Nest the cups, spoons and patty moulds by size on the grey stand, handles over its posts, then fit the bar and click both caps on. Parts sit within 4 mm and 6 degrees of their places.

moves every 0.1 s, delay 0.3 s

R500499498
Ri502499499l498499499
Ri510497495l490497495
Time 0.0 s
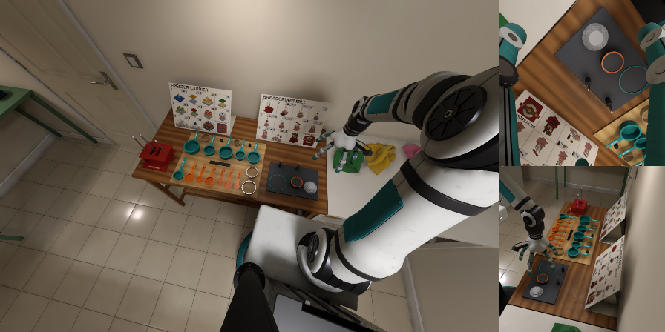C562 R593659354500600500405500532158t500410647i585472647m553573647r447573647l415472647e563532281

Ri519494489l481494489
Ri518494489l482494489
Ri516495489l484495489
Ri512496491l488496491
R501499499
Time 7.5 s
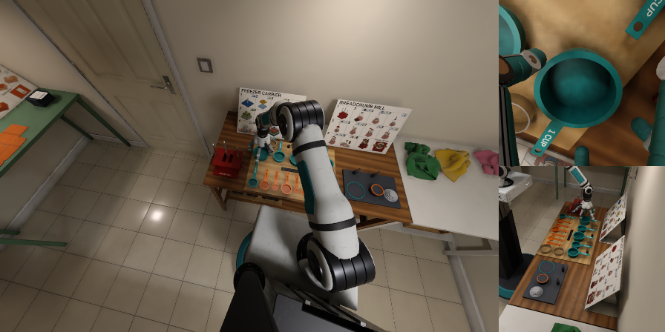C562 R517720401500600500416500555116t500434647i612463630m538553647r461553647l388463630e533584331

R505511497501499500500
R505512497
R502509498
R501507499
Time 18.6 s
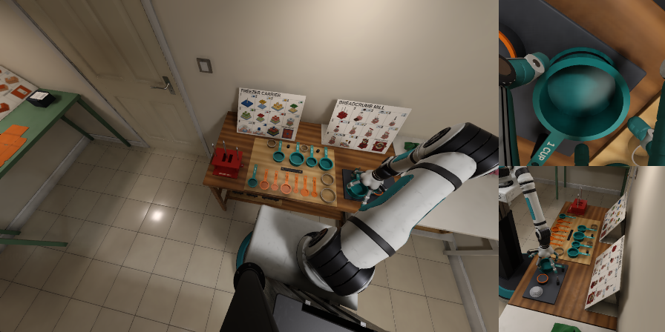C562 R655722337500600500416500554107t500438647i613464629m536550647r464549646l389464631e611574300

R455496527
R453500527500501501500
R454501528500501501500
R454501528500501500500
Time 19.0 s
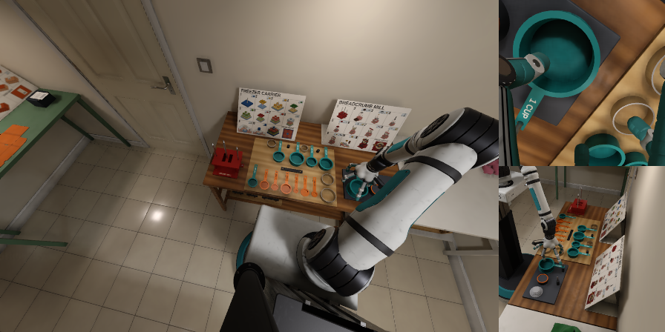C562 R643713346501600500417500555107t500438647i613464629m536550647r464549646l388463630e603567304

R454502528500501500500
R454502528501501500500
R455502528501501501500
R455501527
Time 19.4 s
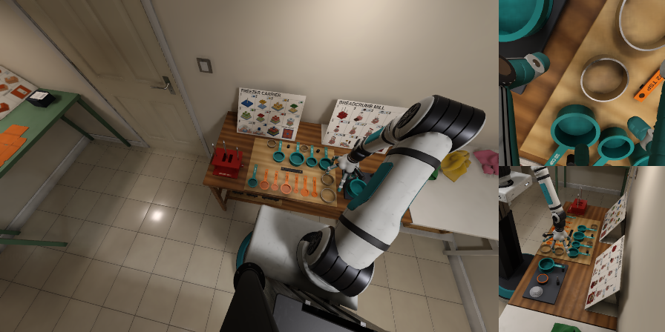C562 R623714358500600500417501556107t500438647i613464629m536550647r464549646l389464631e592566312

R455501527500501501500
R455502527
R456502527501501500500
R458502526501501500500
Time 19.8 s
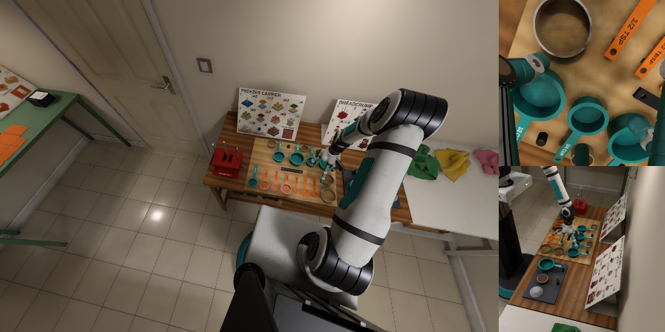C562 R604715370500600500418500558107t500438647i613464629m536550647r464549646l389464631e581567319

R463504522
R470507518500501501500
R480510512
R490511506
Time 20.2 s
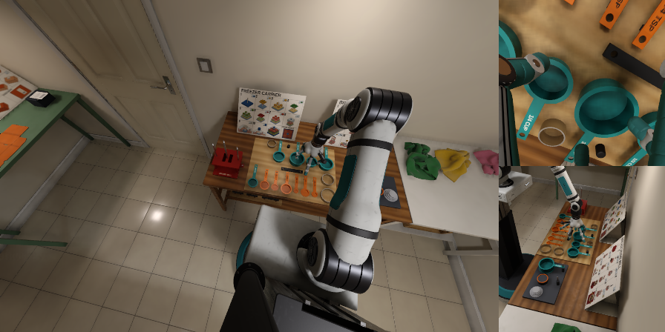C562 R585716383501600500419501559107t500438647i613464629m536550647r464549646l389464631e570571325

R497508501501501500500
R500503499
hold
hold
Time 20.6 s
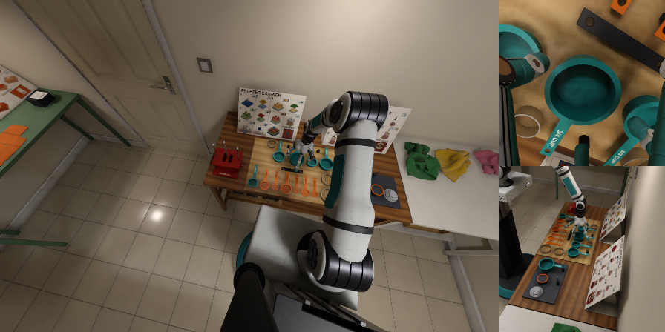C562 R576721388500600499420501560107t500438647i613464629m536550647r464549646l389464631e565576328

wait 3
R502499499
hold
R501499498
hold
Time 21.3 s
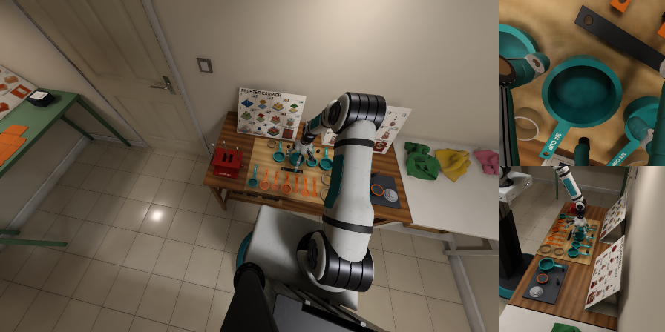C562 R575722389500600500420500560107t500438647i613464629m536550647r464549646l389464631e565577329

hold
R500504499
R500510498500499501500
R500512498
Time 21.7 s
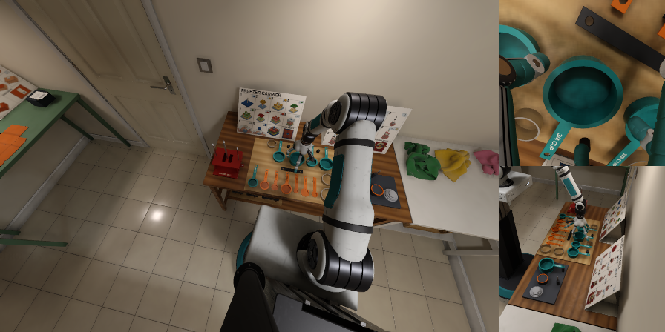C562 R576722389500600500420500560107t500438647i613464629m536550647r464549646l389464631e565577329

R500509499
R500507499
R501507499
R501506499
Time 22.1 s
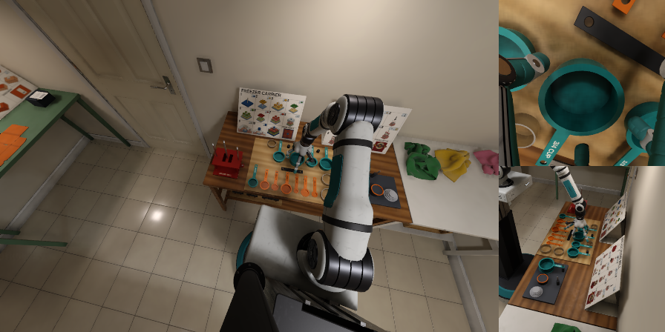C562 R576725388499600500420500560107t500438647i613464629m536550647r464549646l389464631e566579330

R501504499
hold
hold
hold
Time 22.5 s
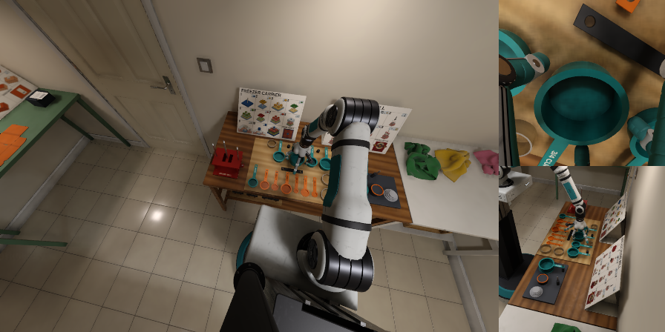C562 R576729388500600500420500560107t500438647i613464629m536550647r464549646l389464631e566582331

Rt500504500m499498500r502497500
Rt500507500m497495500r504494500
Rt500510500m495492500r506492500
Rt500511500m493491500r507491500
Rt500511500m493491500r507491500
Rt500501500m500500499r501499500
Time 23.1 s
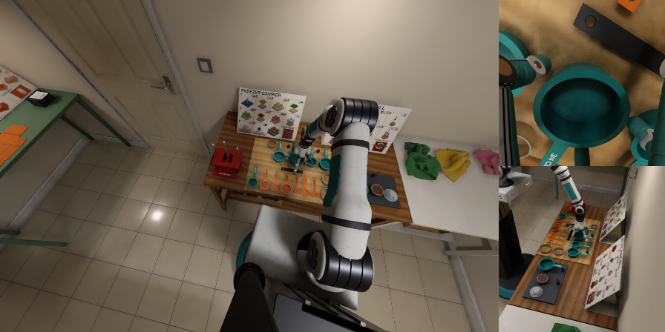C562 R576729388500600500420500560101t500442647i613464629m535548647r466547646l389464631e566582331

Rt500503499i498500502m499498499r501498499l501500501
Ri494501505m498498499l504501504
Rt500507499i493502506m496495499r503495499l506502505
Rt500506499i494502505l506502505
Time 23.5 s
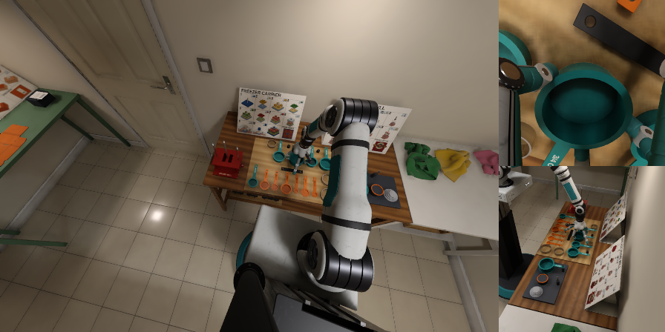C562 R575729388500600500420500560086t500449647i613464629m531542647r470541647l389464631e566582331

Ri494502505l506502504
Ri494502504r504496499l506502504
Rl505502504
Rl506502504
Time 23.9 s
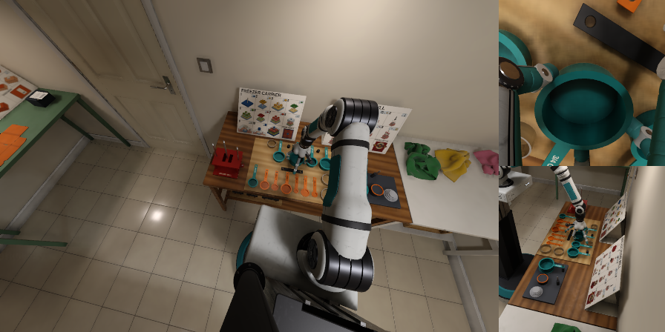C562 R576729388500600500420500560085t500450647i606465635m530542646r470541646l394465635e566582331

Ri496502503r503496500
Ri495502503l501500501
R500497498l501501500
R500493498
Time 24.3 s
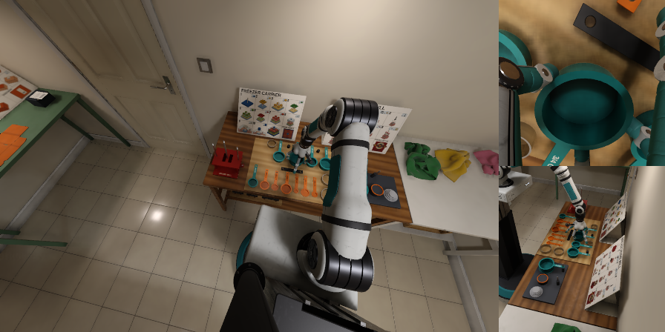C562 R576729388500600500420500560085t500450646i600467639m530542646r470541646l400468640e566582331

R502486498i498501501l499500499
R505479497l502500501
R513476492
R524477484
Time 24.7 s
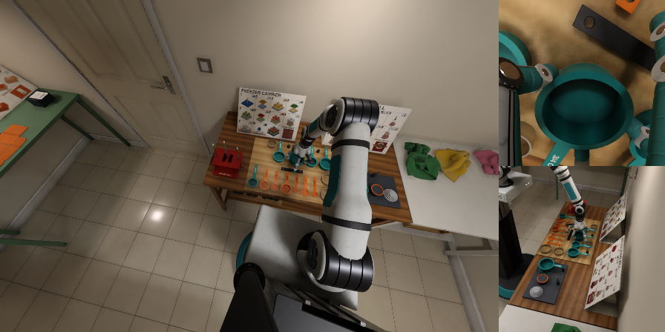C562 R575728388500600500420500560085t500450646i595469642m530542646r470541647l404469642e566581331

R535482477
R542488473
R545493471
R545495471
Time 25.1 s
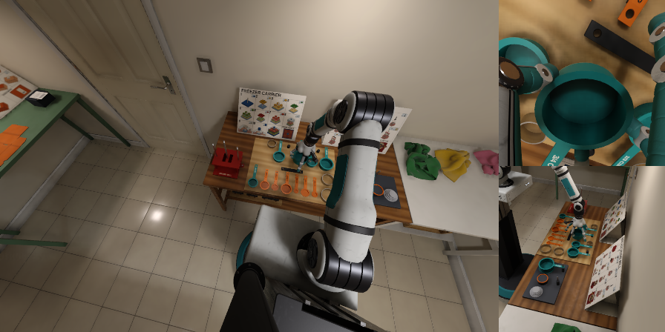C562 R581719385500600500420499560085t500451646i594470643m530542646r470541647l405469643e569573326

R545495471
R545495471500501499500
R546495471
R545495470
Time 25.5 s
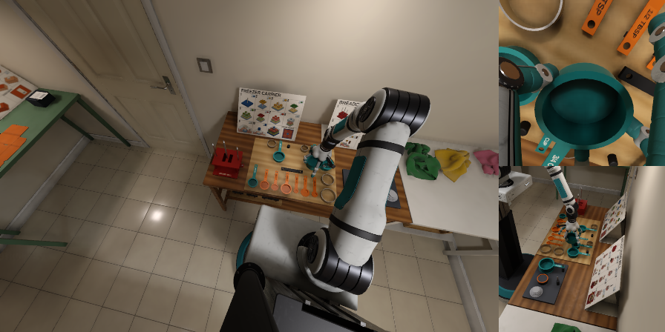C562 R599716373499600500420499560085t500451646i594470643m530542646r470541647l406469643e579568320

R545494471
R545495471
R545495471
R545495471
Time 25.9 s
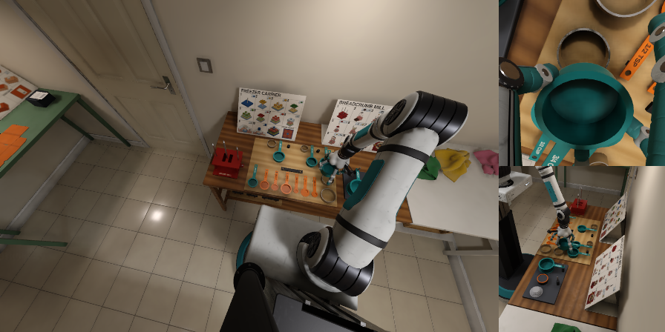C562 R618714361500600501420499560085t500451646i594470643m530542646r470541647l406469643e590566313

R544495472
R542497472
R537499475
R530503480
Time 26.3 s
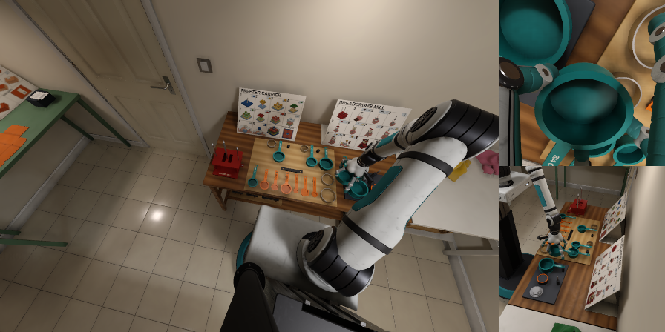C562 R638712349500600501420499560085t500451646i594470643m530542646r470541647l406469643e600565305

R520507486
R510509493
R504507497
hold
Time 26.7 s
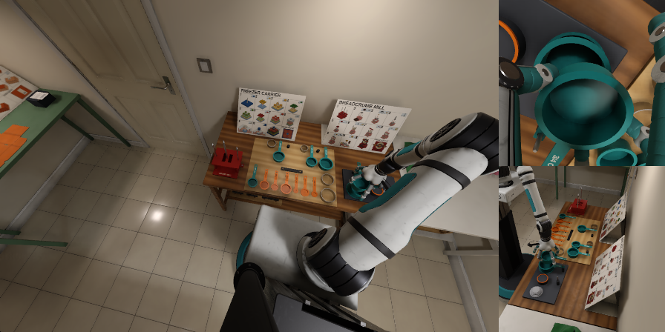C562 R653712339500600501420499560085t500451646i594470643m530542646r470541647l406469643e608568299

R499500499
hold
hold
hold
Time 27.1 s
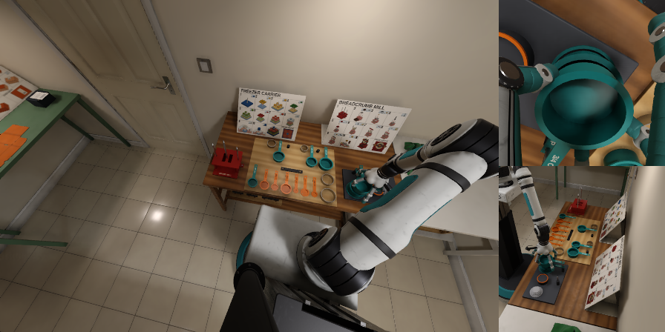C562 R657716337500600500420500560085t500451646i594470643m530542646r470541647l406469643e610570298

hold
R498499500i499500500m497496500r504496499
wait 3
R500500499
R500501500500501500500
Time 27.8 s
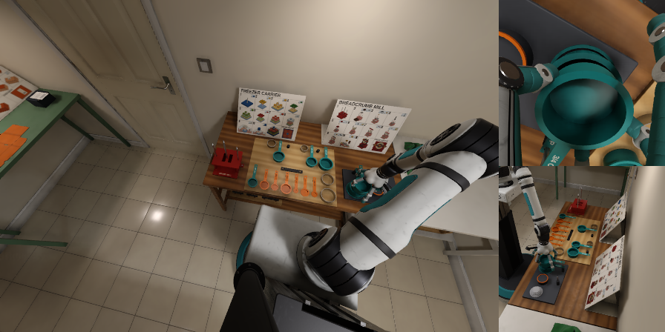C562 R656716337500600500420500560085t500451646i593470643m531542647r471541647l406469643e610570299

R500503500
R500505499
R499507499
R499508499
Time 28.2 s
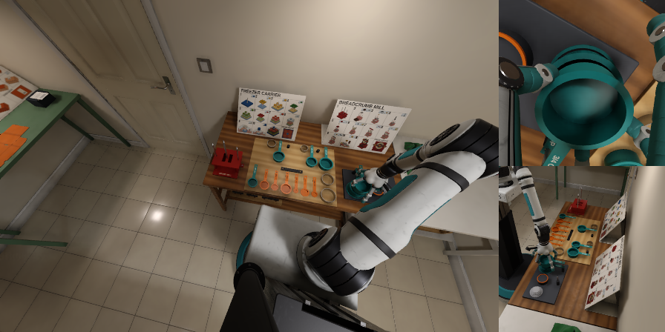C562 R656716337500600500421500561085t500451646i593470643m531542647r471541646l406469643e610571299

R499509499
R500508499
R500506500
R499504499
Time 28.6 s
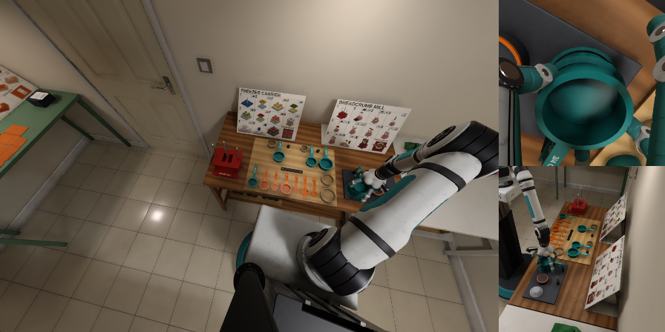C562 R656720337500600500421500561085t500451646i593470643m531542647r471541646l406469643e611573300

hold
hold
R499502499
hold
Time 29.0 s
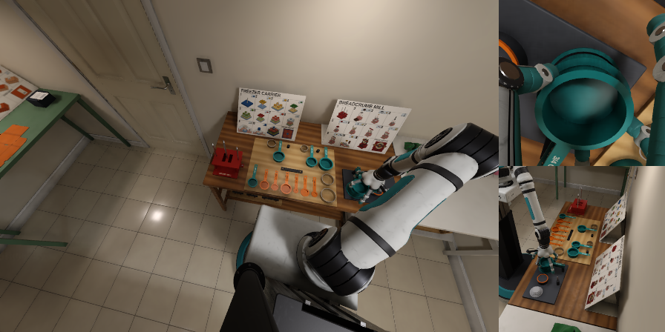C562 R657722337500600501421499561085t500450646i593470643m531541647r471541646l406469643e612575300

R499499499500500500500
hold
hold
hold
Rt500505499r502496499
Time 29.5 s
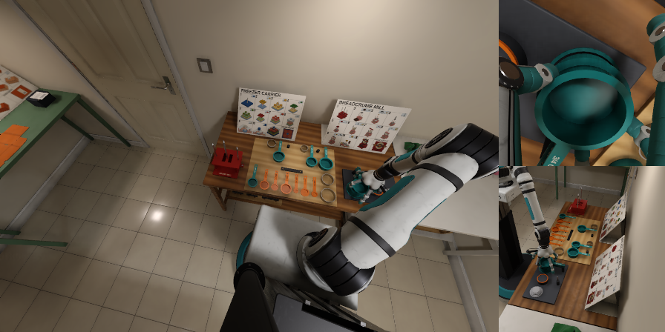C562 R657722337499600501421499561085t500450646i593470643m531541647r471541646l406469643e612575300

R499501499t500502500m499499500r501498500
R499502499499500499500t500499500m501500500r500501500
R499502499m501501500
Rr499501500
Rt500499500m501502501
Rt500498500m502503501r498503501
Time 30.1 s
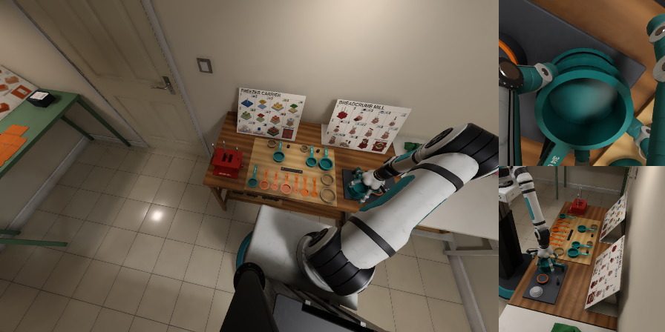C562 R657722337500600501421499561086t500449647i593470643m531542647r471541646l406469643e612575300

Rt500494500i505498498m505507501r495507501l496499497
Rt500494500i512496493m504506500r494507501l489497493
Rt500496500i514495490m502504499r493508501l487496491
R499502499t500499500i512496491m499500499r492508501l487496491
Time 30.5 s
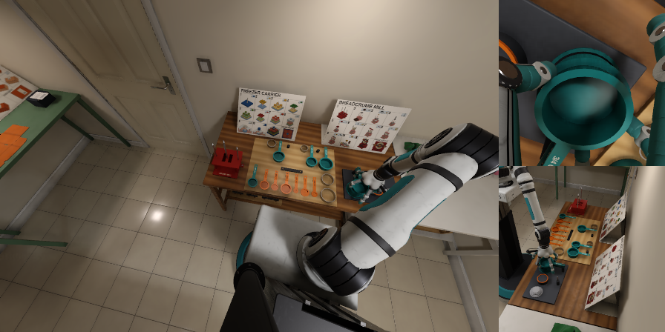C562 R657722337500600501421499561089t500447647i593470643m532543647r471541645l406469643e612575301

Ri509497493r497503501l491497493
Rr501499500
R499499499i502499498r502497500l497499497
Ri501500499
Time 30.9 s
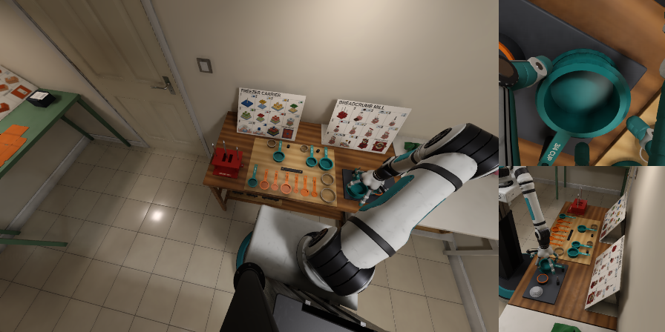C562 R656723337500600500421500561102t500442647i607465634m535548647r465549647l393465634e612576301

R500496499
R500491499i502499498r501499500l498499498
R497483502500498500500i503499497l497499497
R492478506500497500500m500499500
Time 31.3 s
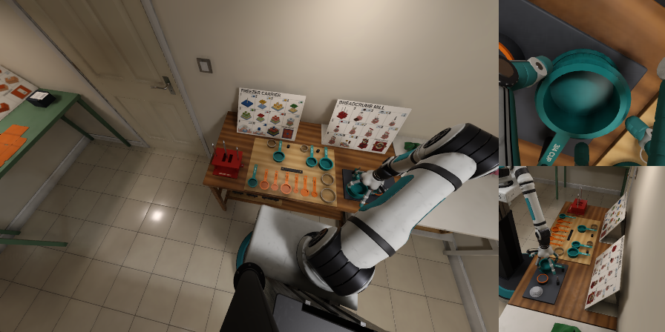C562 R656723337500600500421500561101t500442647i611464631m534547646r465547647l389464631e612576301

R484480517500495500500i501500498l499500499
R475488528500493500500l498500498
R467498537500492500500i502499498
R464505540500492500500
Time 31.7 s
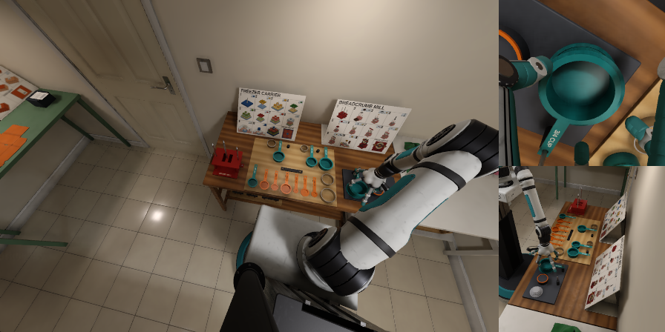C562 R655717339500600500419500559100t500442647i612464630m534547646r466547647l388464630e610571300

R463507541500492500500
R464507541501492500500i502500498
R465507539501491501500
R467507537501491501500
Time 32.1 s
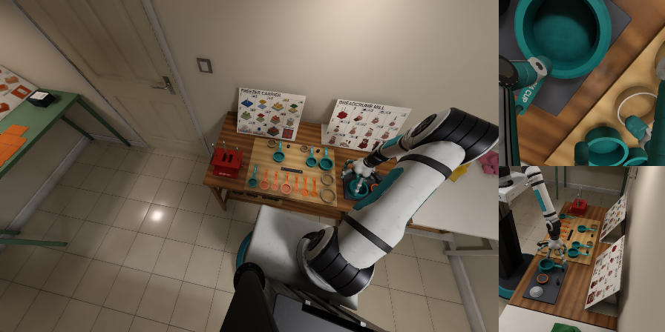C562 R643715353500600500413500550100t500442647i611464631m534547646r466546647l389464631e602571308

R472507532501492500500i502499498
R477507526501493500500
R484508517500494500500
R491508509500496500500i501500499
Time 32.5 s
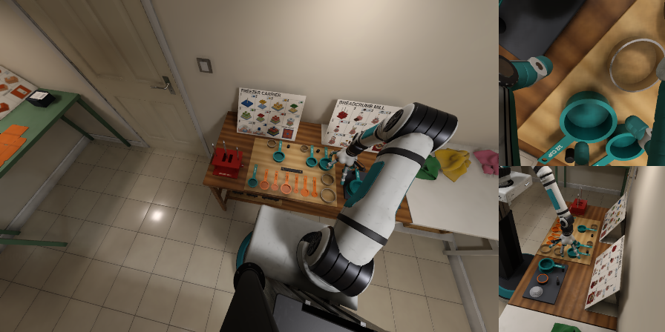C562 R628719370500600500408500538100t500442647i611464631m534547646r466546647l389464631e594576317

R496505503
R500501500501499500500
Ri501499499
Ri502499498
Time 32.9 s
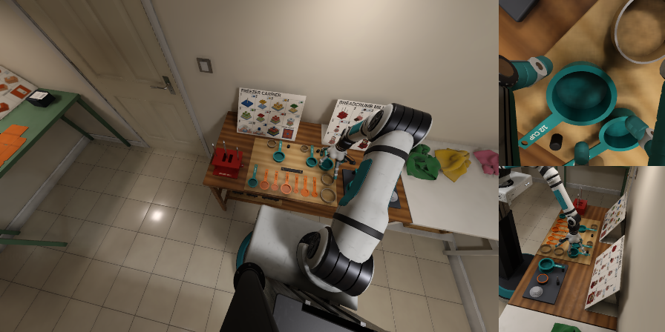C562 R621723379500600500405500530100t500442647i613463629m534547646r466546647l389464631e590581322

hold
Ri501500499
hold
R501499498
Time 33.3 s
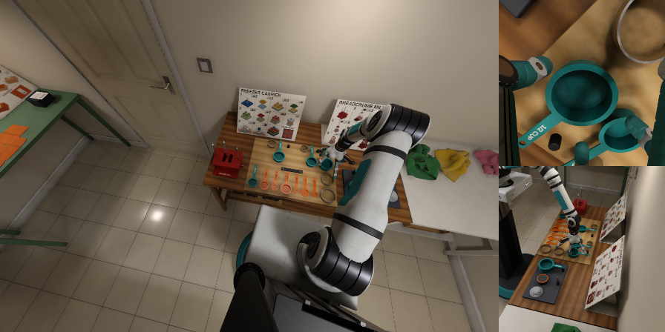C562 R621723379500600500404500529100t500442647i613463629m534547646r466546647l389464631e590581322

hold
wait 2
R500505500
R500511500500500501500
R499512500
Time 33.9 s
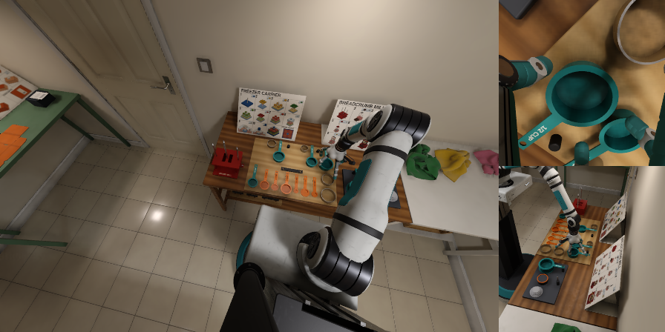C562 R621723379500600500404500529100t500442647i613463629m534547646r466546647l389464631e590581322

R500509500500500500500
R500508499
R500507498
R500505499
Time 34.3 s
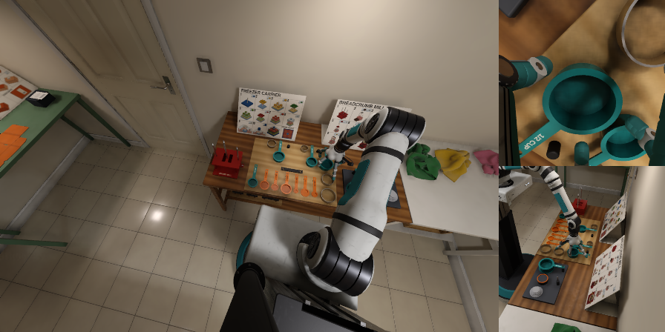C562 R621727380499600500404499529100t500442647i613463629m534547646r466546647l389464631e591584323

R500504499
hold
R500500499
hold
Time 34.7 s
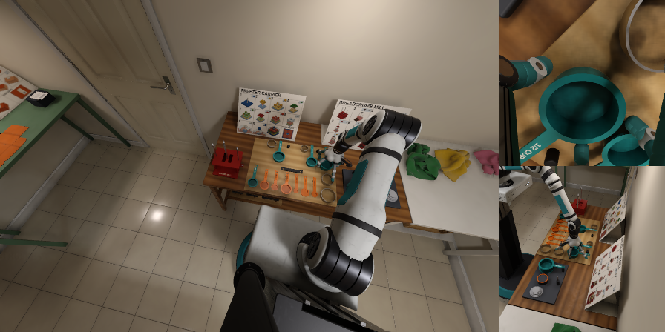C562 R621730379500600500404500529100t500442647i613463629m534547646r466546647l389464631e591587324

hold
Rt500502500m499499500r501499500l498499498
Rt500505500m497496500r503496500
Rt500508500m495493500r505493500
Rt500510500m493491500r506491500
Rt500511500m493491500r507491500
Rt500505500m498497500r502497500
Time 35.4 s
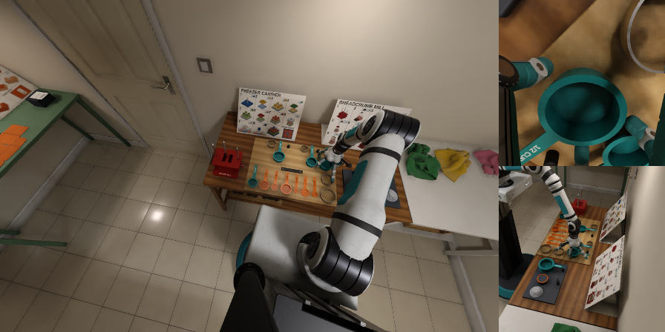C562 R621731380500600500404500529096t500444647i613463629m533546646r467545647l388464630e591588324

Rt500503499i498501502m499499499r502498499l501500500
Rt500504498i494502505m498498499r502497498l504501504
Rl506502505
Rt500506499i494502505m496495499r504495499l505502504
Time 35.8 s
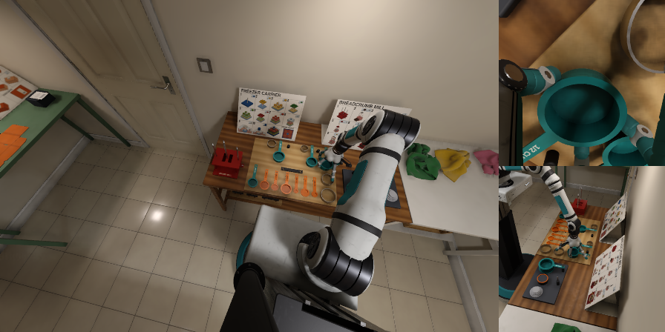C562 R621731379500600500404500529077t500454647i613463629m528538647r472538647l388464630e591588324

Ri494502505l505501504
Ri494502505l506502504
Ri494502504
Ri494502504l503501502
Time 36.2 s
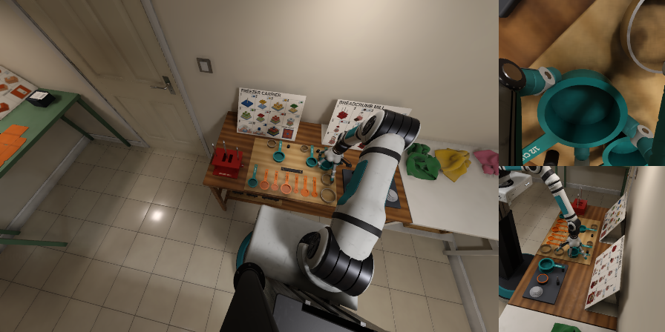C562 R621731379500600500404500529077t500455646i607465634m527538646r472538646l394466635e591588324

Ri495501503l504501503
Ri495501503l505501503
Rr503495499l503501502
R500495499
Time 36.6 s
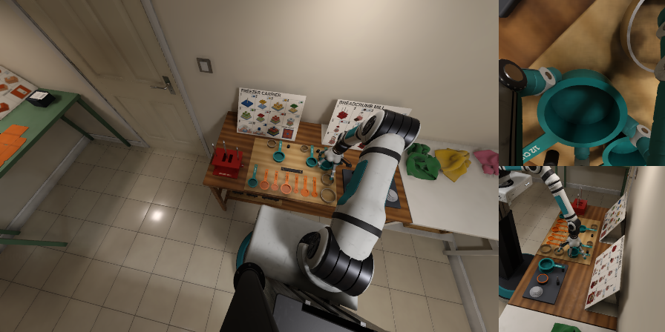C562 R621731379500600500404500529076t500455646i600468639m527537646r473538646l400468639e591588324

R501491498i497501501l501500500
R505486493
R510483488
R516482480m497497499r504495499l502501501
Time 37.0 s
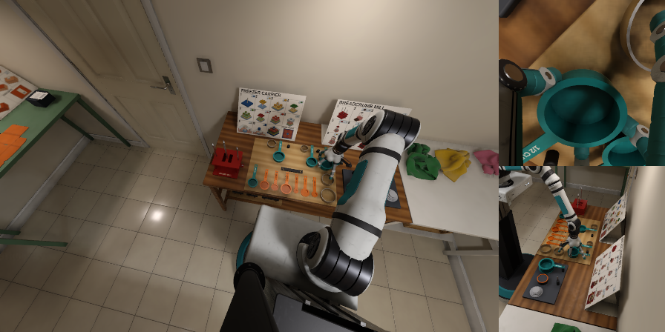C562 R621730379500600500404500529076t500455646i596469642m527537646r472538646l403468642e591587324

R522483473
R527484467
R529484465
R530484464
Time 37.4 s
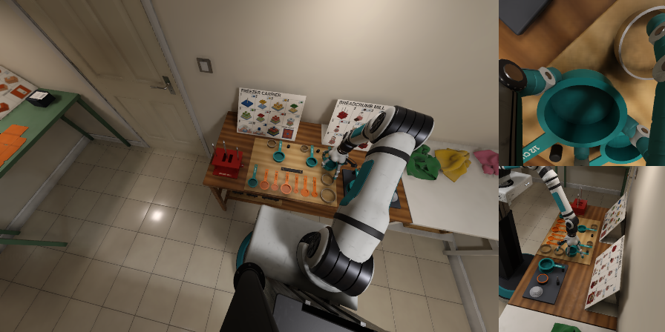C562 R625724375500600500404500529076t500455646i593470643m527537646r472538646l405469642e593581320

R530483464
R529484464
R529485465
R529487466
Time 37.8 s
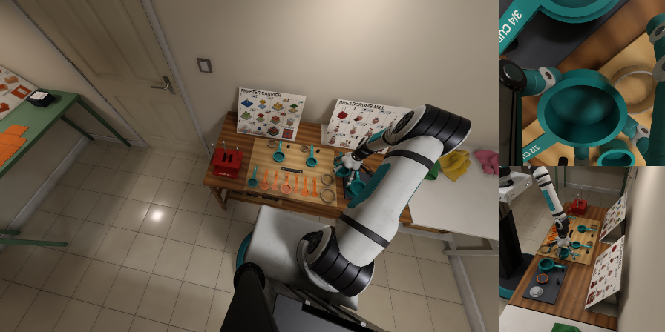C562 R637718361500600501404499529076t500455646i593470643m527537646r472538646l406469643e599573312

R527491467
R521500473
R515509480
R508512489
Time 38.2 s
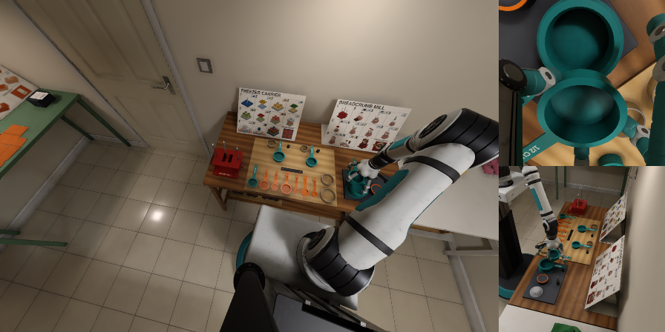C562 R649712346500600501404499529076t500455646i593470643m527537646r472538646l406469643e605568302

R503510496
R499506499
hold
hold
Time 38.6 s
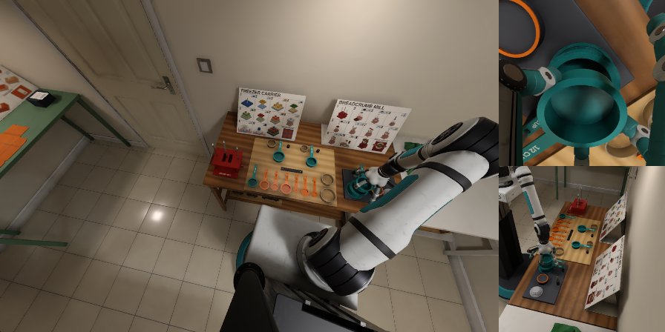C562 R656714337499600500404499529076t500455646i593470643m527537646r472538646l406469643e610569298

hold
hold
hold
hold
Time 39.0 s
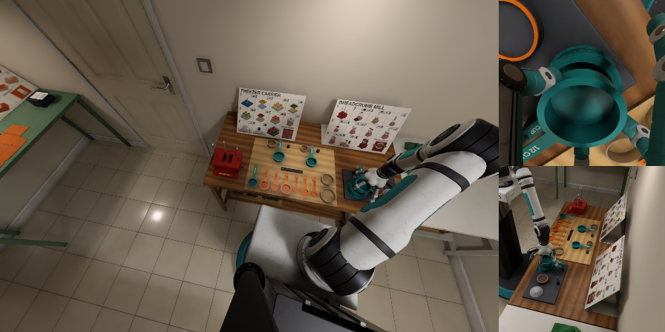C562 R656716337500600500404500529076t500455646i593470643m527537646r472538646l406469643e610571299

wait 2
R499500499501500499500
R500501498502499499500
R500502498
R500503499
R499505500
R499506500
R499506499
